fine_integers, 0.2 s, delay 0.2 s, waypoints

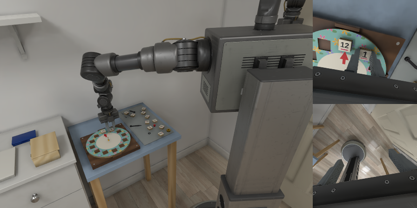R 454 -357 487, 0 0 -100, 0 -100 0, 110. L 328 654 44, 1 0 -100, 50 -87 0, 25. Camera -621 376 755, 86 -1 -50, -3 -100 -4
45364,-35713,48706,31408,-5,-1,11000,32756,65388,4403,-30327,-8151,-91,2490

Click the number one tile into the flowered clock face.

45366,-35787,48689,31413,-11,1,11000,32781,65367,4401,-30353,-8153,-43,3590
